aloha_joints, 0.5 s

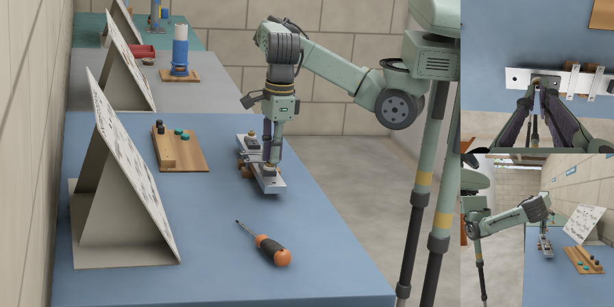R joints 21 110 -74 114 -65 96 79, 541 269 85, 0 0 -100, 31 -95 0, 8. Torso joints 583. Base. Camera 572 1896 681, 4 -94 -35, -100 -6 7
[0.368, 1.915, -1.297, 1.987, -1.142, 1.669, 1.377, 0.07, 0.583, 0.000, 0.000, 0.000]

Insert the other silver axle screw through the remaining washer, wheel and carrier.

[0.368, 1.914, -1.298, 1.988, -1.143, 1.667, 1.377, 0.19, 0.583, 0.000, 0.000, 0.000]
